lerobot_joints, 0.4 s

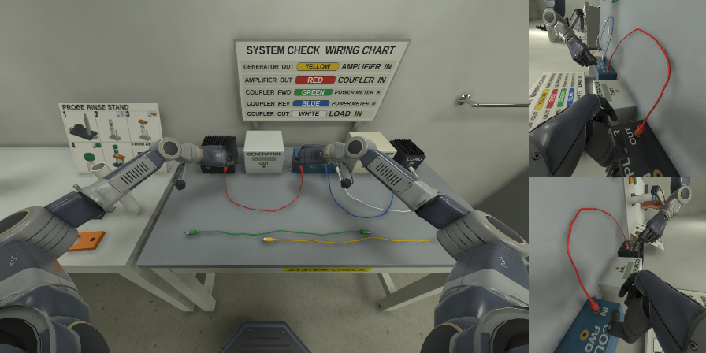R joints 43 74 -78 71 98 -46 -93, 671 -160 105, 70 2 -72, -4 100 0, 14, tips 17 27 106, 17 67 107, 7 44 74, -10 40 66, -21 40 59. L joints 46 78 -84 72 104 -42 -93, 667 174 103, 70 -1 -72, 1 100 1, 14, tips 17 -27 106, 17 -67 108, 6 -44 74, -10 -40 66, -21 -39 59. Torso joints 519. Base. Head 0 44. Camera 117 0 564, 72 0 -70, 0 -100 0
{"right_j1.pos": 43.2, "right_j2.pos": 73.8, "right_j3.pos": -78.2, "right_j4.pos": 70.9, "right_j5.pos": 98.2, "right_j6.pos": -46.2, "right_j7.pos": -92.7, "right_grip.pos": 14, "right_thumb_x.pos": 17.0, "right_thumb_y.pos": 26.6, "right_thumb_z.pos": 106.4, "right_index_x.pos": 17.2, "right_index_y.pos": 67.4, "right_index_z.pos": 107.5, "right_middle_x.pos": 6.6, "right_middle_y.pos": 43.5, "right_middle_z.pos": 74.1, "right_ring_x.pos": -10.0, "right_ring_y.pos": 40.4, "right_ring_z.pos": 65.9, "right_little_x.pos": -21.1, "right_little_y.pos": 39.6, "right_little_z.pos": 59.2, "left_j1.pos": 46.0, "left_j2.pos": 77.6, "left_j3.pos": -84.5, "left_j4.pos": 72.1, "left_j5.pos": 104.3, "left_j6.pos": -41.9, "left_j7.pos": -93.4, "left_grip.pos": 14, "left_thumb_x.pos": 17.4, "left_thumb_y.pos": -26.6, "left_thumb_z.pos": 106.2, "left_index_x.pos": 17.3, "left_index_y.pos": -67.2, "left_index_z.pos": 108.3, "left_middle_x.pos": 6.5, "left_middle_y.pos": -43.7, "left_middle_z.pos": 74.0, "left_ring_x.pos": -9.7, "left_ring_y.pos": -40.5, "left_ring_z.pos": 66.1, "left_little_x.pos": -21.1, "left_little_y.pos": -39.4, "left_little_z.pos": 59.3, "t1.pos": 518.7, "forward.pos": 0.0, "left.pos": 0.0, "turn_left.pos": 0.0, "pan.pos": 0.1, "tilt.pos": 44.0}

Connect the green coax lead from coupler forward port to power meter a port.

{"right_j1.pos": 47.7, "right_j2.pos": 78.4, "right_j3.pos": -78.4, "right_j4.pos": 80.4, "right_j5.pos": 95.8, "right_j6.pos": -46.7, "right_j7.pos": -82.4, "right_grip.pos": 15, "right_thumb_x.pos": 17.2, "right_thumb_y.pos": 26.6, "right_thumb_z.pos": 106.8, "right_index_x.pos": 17.0, "right_index_y.pos": 67.6, "right_index_z.pos": 107.4, "right_middle_x.pos": 6.6, "right_middle_y.pos": 43.8, "right_middle_z.pos": 73.8, "right_ring_x.pos": -10.1, "right_ring_y.pos": 39.9, "right_ring_z.pos": 65.9, "right_little_x.pos": -21.2, "right_little_y.pos": 38.6, "right_little_z.pos": 60.0, "left_j1.pos": 50.6, "left_j2.pos": 82.9, "left_j3.pos": -84.2, "left_j4.pos": 81.1, "left_j5.pos": 102.9, "left_j6.pos": -42.3, "left_j7.pos": -84.8, "left_grip.pos": 15, "left_thumb_x.pos": 17.9, "left_thumb_y.pos": -26.6, "left_thumb_z.pos": 107.0, "left_index_x.pos": 17.3, "left_index_y.pos": -67.2, "left_index_z.pos": 108.2, "left_middle_x.pos": 6.5, "left_middle_y.pos": -43.8, "left_middle_z.pos": 74.2, "left_ring_x.pos": -9.7, "left_ring_y.pos": -40.5, "left_ring_z.pos": 66.1, "left_little_x.pos": -20.8, "left_little_y.pos": -39.4, "left_little_z.pos": 59.5, "t1.pos": 518.8, "forward.pos": 0.2, "left.pos": -0.1, "turn_left.pos": 0.0, "pan.pos": 0.1, "tilt.pos": 44.0}
